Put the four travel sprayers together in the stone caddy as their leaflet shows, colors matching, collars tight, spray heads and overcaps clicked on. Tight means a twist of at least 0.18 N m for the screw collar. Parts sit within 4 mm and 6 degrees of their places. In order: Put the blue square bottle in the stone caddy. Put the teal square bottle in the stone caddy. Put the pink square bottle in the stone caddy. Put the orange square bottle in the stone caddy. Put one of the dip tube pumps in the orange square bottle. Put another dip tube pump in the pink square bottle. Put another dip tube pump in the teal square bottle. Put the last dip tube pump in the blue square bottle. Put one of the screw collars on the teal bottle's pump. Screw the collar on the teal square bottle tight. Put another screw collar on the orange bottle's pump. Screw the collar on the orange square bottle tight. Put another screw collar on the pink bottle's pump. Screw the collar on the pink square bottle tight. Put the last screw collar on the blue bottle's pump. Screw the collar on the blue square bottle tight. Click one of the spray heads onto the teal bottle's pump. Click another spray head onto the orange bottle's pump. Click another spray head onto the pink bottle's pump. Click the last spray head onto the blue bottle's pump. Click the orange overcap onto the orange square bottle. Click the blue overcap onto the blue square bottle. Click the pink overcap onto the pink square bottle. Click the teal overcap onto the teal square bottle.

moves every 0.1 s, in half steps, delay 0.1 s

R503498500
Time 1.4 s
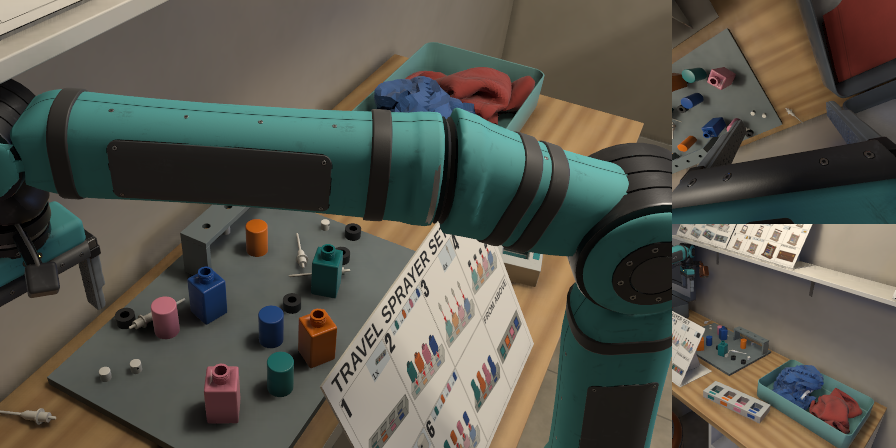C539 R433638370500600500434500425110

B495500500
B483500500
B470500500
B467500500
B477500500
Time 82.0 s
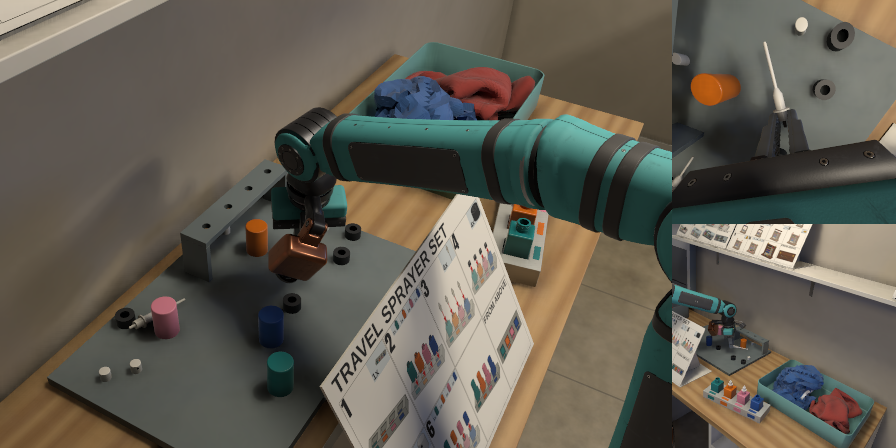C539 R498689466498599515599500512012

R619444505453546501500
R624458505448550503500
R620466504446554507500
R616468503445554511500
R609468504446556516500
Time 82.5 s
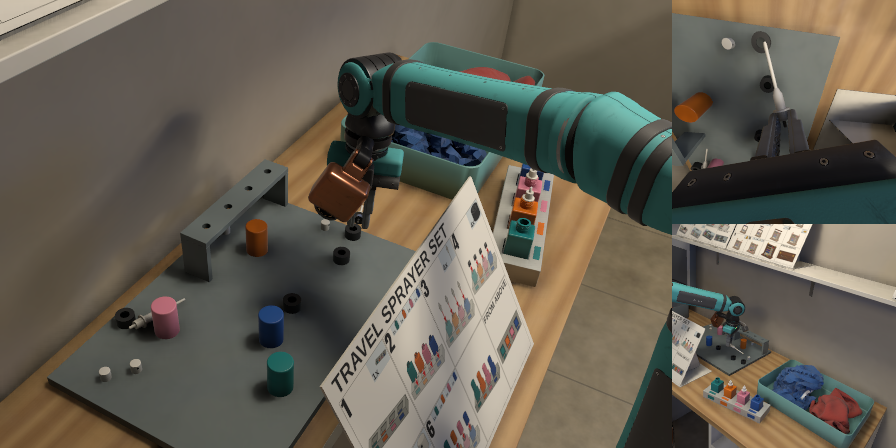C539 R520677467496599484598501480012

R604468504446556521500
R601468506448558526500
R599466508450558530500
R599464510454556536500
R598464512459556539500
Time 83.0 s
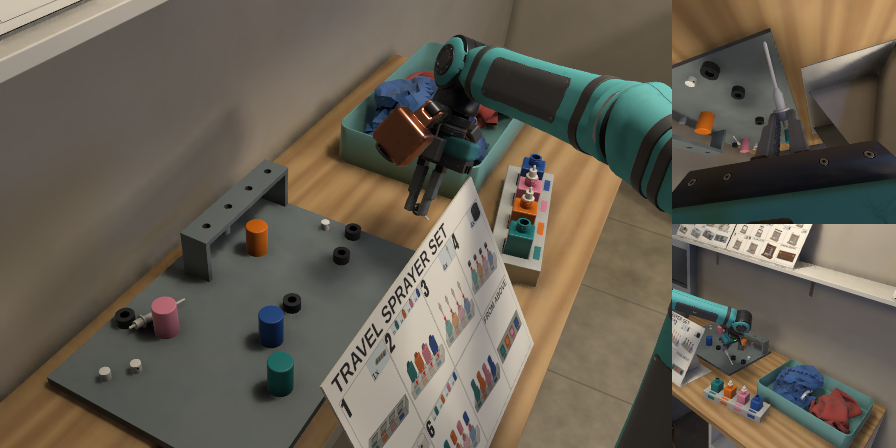C539 R542670468468584455582500442012

R600462513462556542500
R603462516464554543500
R608460519470554544500
R612460522473550543500
R610460521480546540500
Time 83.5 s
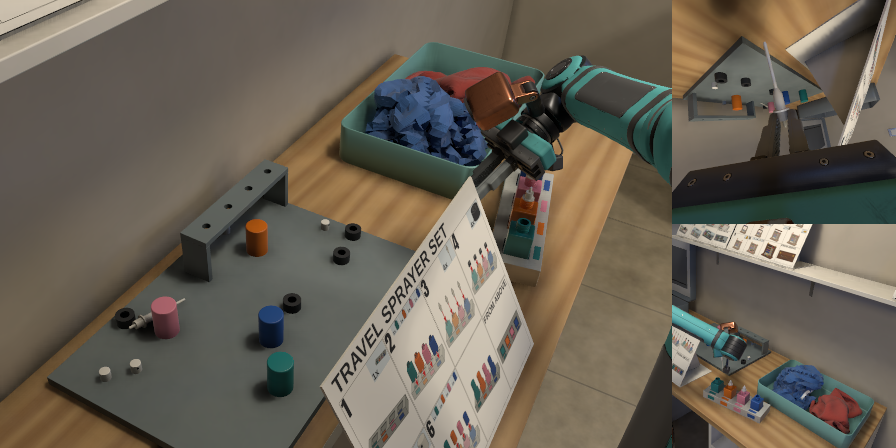C539 R563663472428554457552501414012

R603464520485538535500
R585470515491528526500
R566478511494518519500
R539486506498510510500
hold
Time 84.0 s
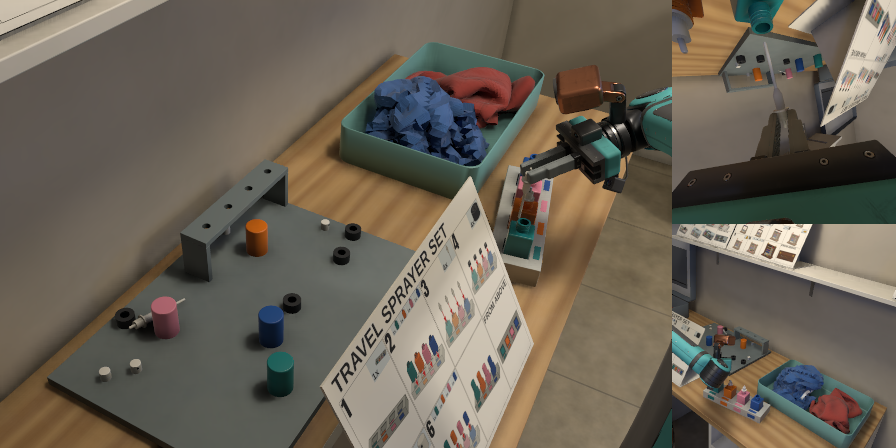C539 R583656476408530474527500404012

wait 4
R499498496
hold
R497498496
hold
R499498496
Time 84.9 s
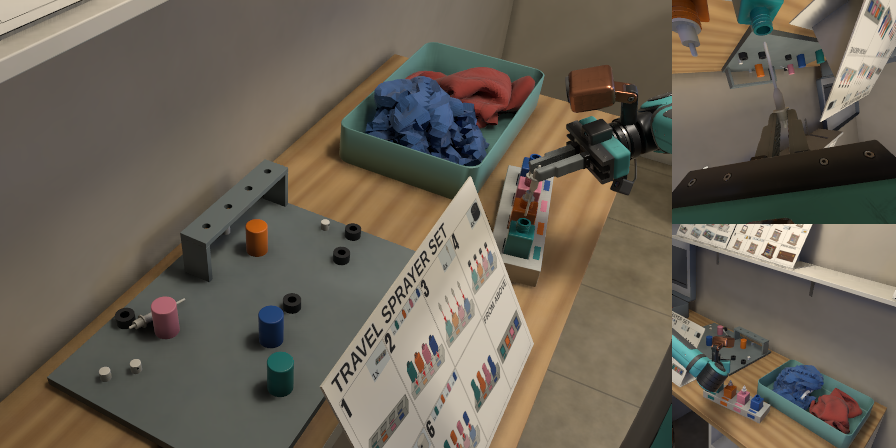C539 R586655477407528476525500403012

hold
hold
R502506498498500500500
R502516498
R502526498
R500534498
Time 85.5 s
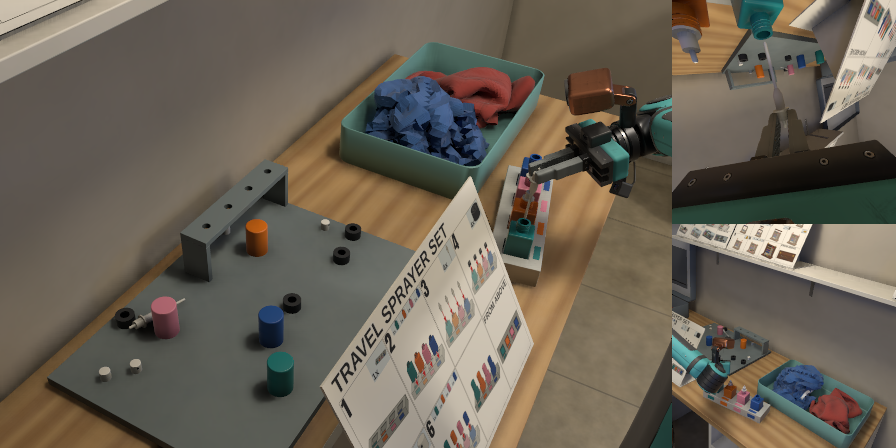C539 R586657477407528475525499403012

R500542498500500498500
R500552498
R502556498
R502556498500500500500
R502550498
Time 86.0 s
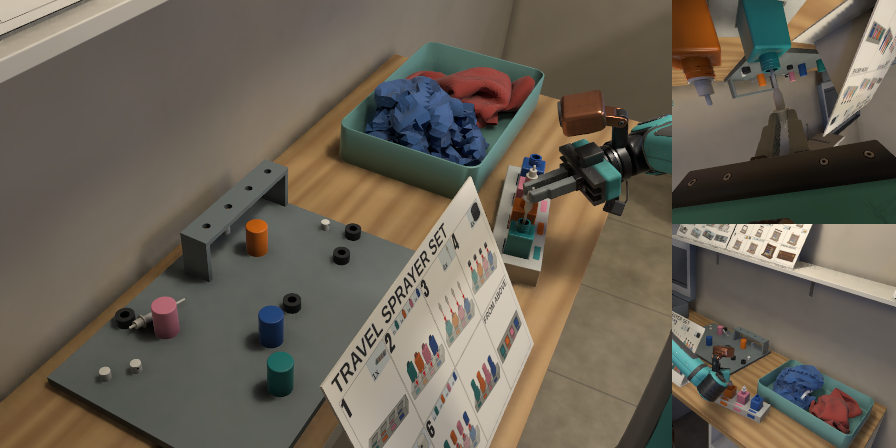C539 R586667477407528475525499403012

R500544498
R499536496
R499528496
R499522496
R500516498
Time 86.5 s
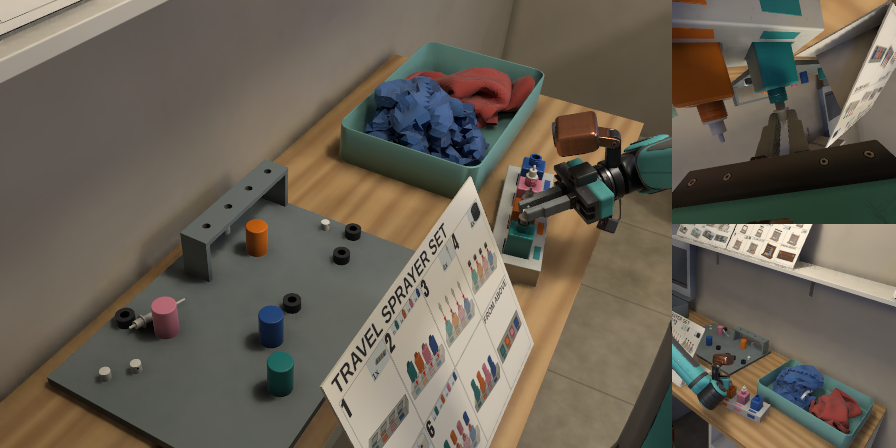C539 R586676477407528475525499403012

hold
R502504498
R502500498
hold
hold
R500498498500500500513
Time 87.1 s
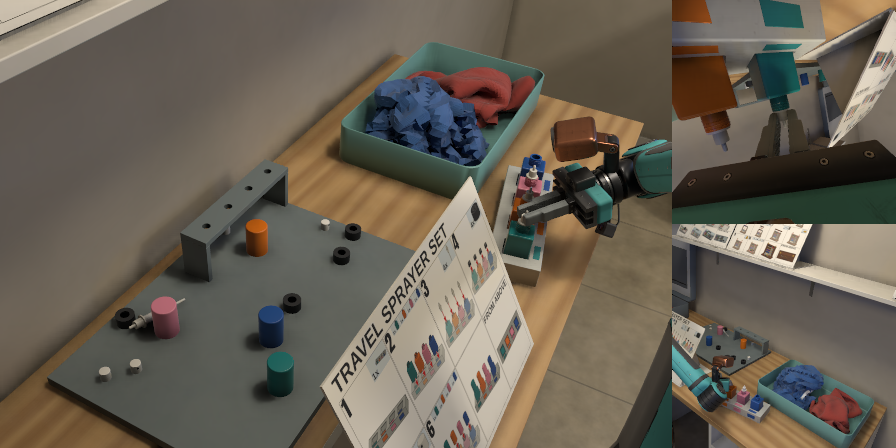C539 R586678477407528475525499403012

hold
hold
hold
R502484498
R502458498
R499424496501500496500
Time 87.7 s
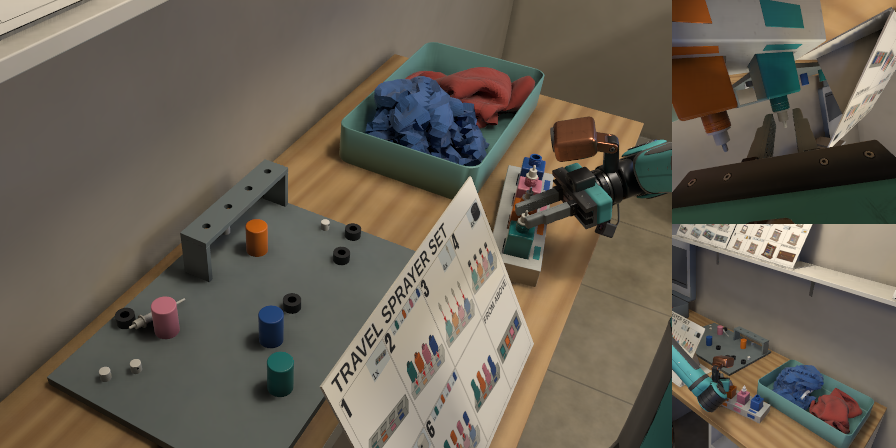C539 R586678477407528475525499403025

R495392495503500487500
R482376491507500474500
R462374485510500459500
R435396478512500447500
R411424470515500436500
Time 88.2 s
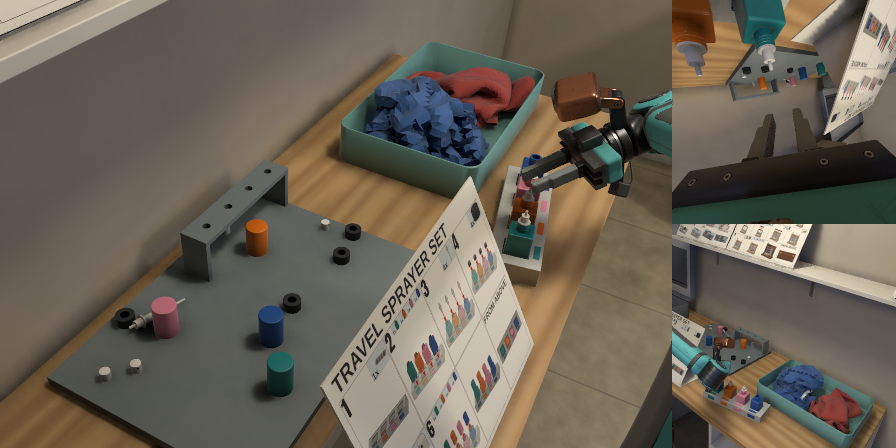C539 R583658476412540476525498403025

R399458464515500433503
R396482465517500433500
R400498468517502436503
R405504470517502438500
R410504471515504441503
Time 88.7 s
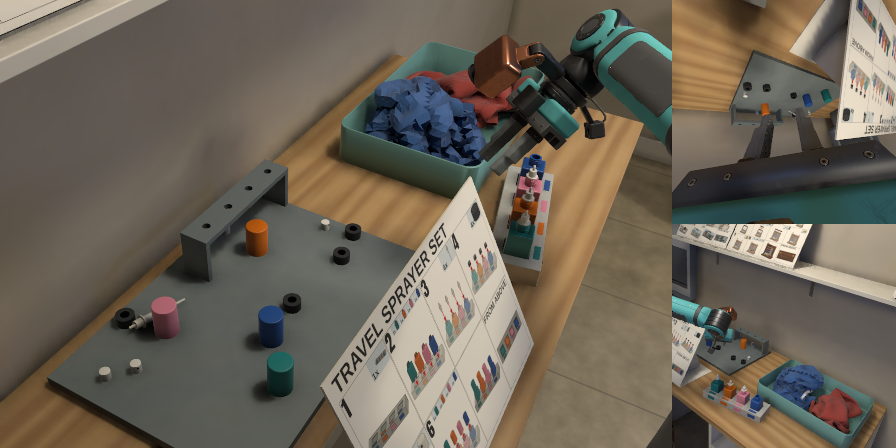C539 R563649470440578481525496403031

R411504471514506444500
R410502470512510448500
R407502470511512448503
R399502468510516450500
R392500466509518452503
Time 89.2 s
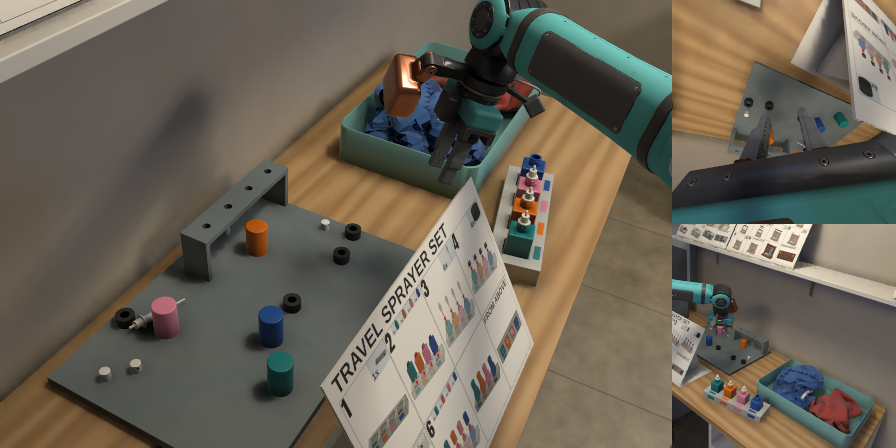C539 R544650464477597491518495402037

R378498461506524464500
R365498458506528478500
R353498456503530492500
R348498454502532498500
R346498454502532502500
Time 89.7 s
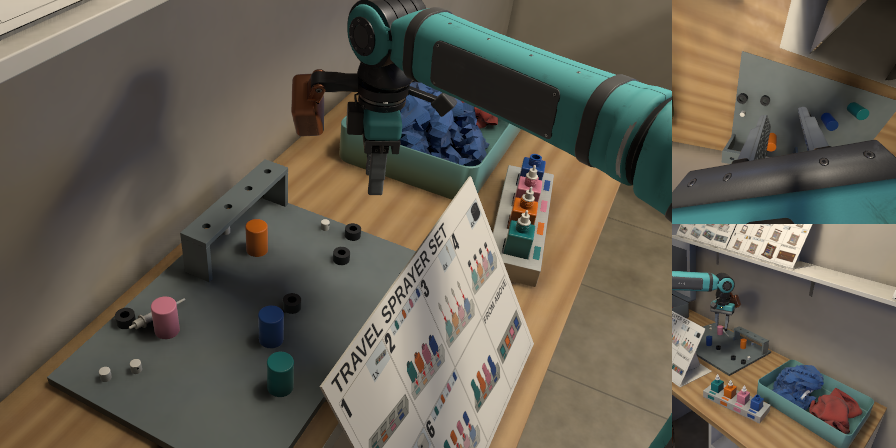C539 R518650457501600498500498400040

R346500452502534502503
R343498452503532508500
R342500453504530514500
R341500455506528521500
R341500456509526527500
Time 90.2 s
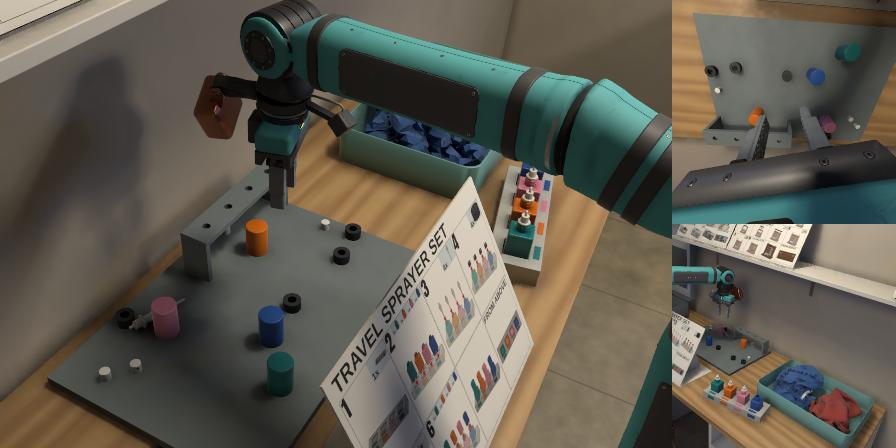C539 R485650447499600500477500403043

R341510458510520533500
R342524458512512538500
R355552462513506540500
R372580469513502540500
R397608476513502541500
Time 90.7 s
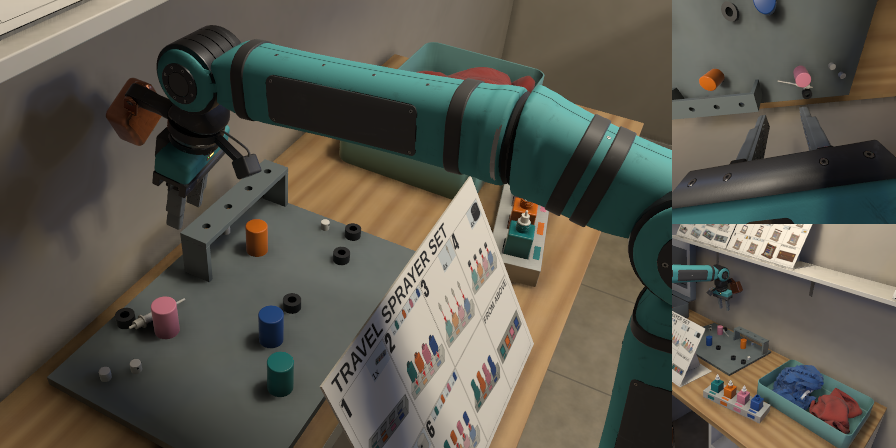C539 R452654439478597510464501407043

R416628481513500539500
R432632485512500535500
R446624490510500530500
R458602492507500522500
R472578495505500514500
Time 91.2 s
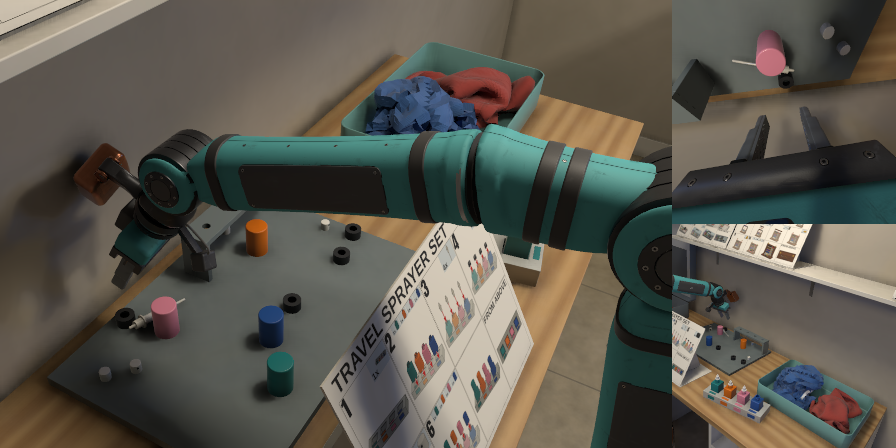C539 R433679434455587518464500407043

R483548497503500508500
hold
R500506500
hold
hold
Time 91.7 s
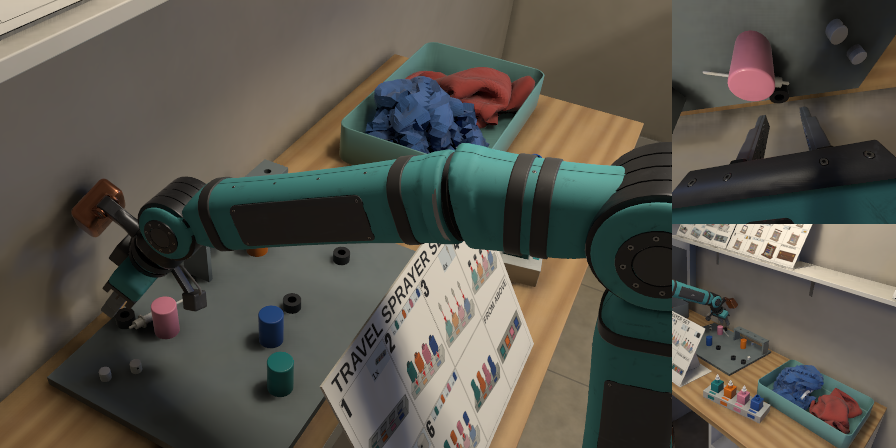C539 R429689433450584520464500407043

hold
hold
hold
R505496504
hold
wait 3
